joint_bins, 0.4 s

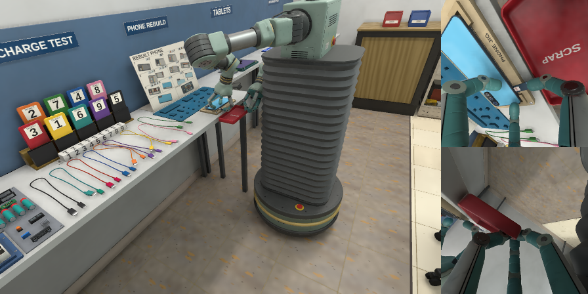R joints 23 10 -73 122 52 -77 -78, 239 189 794, 3 78 -63, -99 -4 -10, 0, tips 0 -10 145, 5 4 144, -6 3 144. L joints 88 61 -123 141 -163 83 -111, 364 271 818, 32 0 -95, -95 0 -32, 46, tips 0 31 133, 27 -16 133, -27 -16 133. Torso joints 351. Base. Camera -300 1203 1310, 50 -68 -54, -83 -55 -8

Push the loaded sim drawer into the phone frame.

128 128 128 128 128 128 128 31 128 128 128 128 128 128 128 128 128 129 128 129 127 131 127 127 82 128 128 128 128 128 128 128 128 128 128 128 128 128
